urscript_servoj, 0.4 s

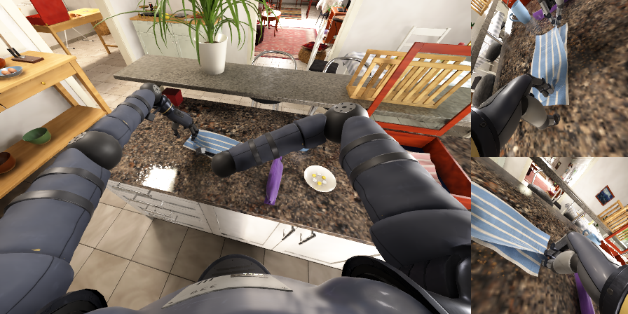R joints 85 15 -112 107 39 -104 131, 513 -71 28, 20 -14 -97, 82 -52 24, 0, tips 18 40 125, 25 52 126, 7 47 125, -10 43 56, -22 42 51. L joints 76 14 -69 26 99 -83 -87, 673 171 33, 1 13 -99, 7 99 13, 48, tips 15 -15 124, 24 -78 125, 6 -78 125, -10 -40 66, -21 -39 60. Torso joints 752. Base. Head -6 52. Camera 125 -7 547, 62 -6 -78, -10 -100 0
servoj([1.4753, 0.2575, -1.9514, 1.8754, 0.6817, -1.8155, 2.2795]) # right
rq_move(255) # right
set_thumb([0.018, 0.040, 0.125]) # right
set_index([0.025, 0.052, 0.126]) # right
set_middle([0.007, 0.047, 0.125]) # right
set_ring([-0.010, 0.043, 0.056]) # right
set_little([-0.022, 0.042, 0.051]) # right
servoj([1.3310, 0.2414, -1.2118, 0.4479, 1.7209, -1.4475, -1.5153]) # left
rq_move(127) # left
set_thumb([0.015, -0.015, 0.124]) # left
set_index([0.024, -0.078, 0.125]) # left
set_middle([0.006, -0.078, 0.125]) # left
set_ring([-0.010, -0.040, 0.066]) # left
set_little([-0.021, -0.039, 0.060]) # left
set_torso([0.752])
set_base([0.000, 0.000, 0.0000])
set_head([-0.0990, 0.9019])

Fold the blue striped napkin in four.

servoj([1.4619, 0.2271, -1.9428, 1.8536, 0.6758, -1.8249, 2.2897]) # right
set_thumb([0.016, 0.054, 0.121]) # right
set_index([0.022, 0.044, 0.123]) # right
set_middle([0.006, 0.042, 0.123]) # right
set_ring([-0.011, 0.043, 0.056]) # right
servoj([1.3308, 0.2415, -1.2119, 0.4491, 1.7208, -1.4472, -1.5144]) # left
set_ring([-0.010, -0.040, 0.065]) # left
set_little([-0.021, -0.039, 0.059]) # left
set_base([0.000, 0.000, -0.0003])
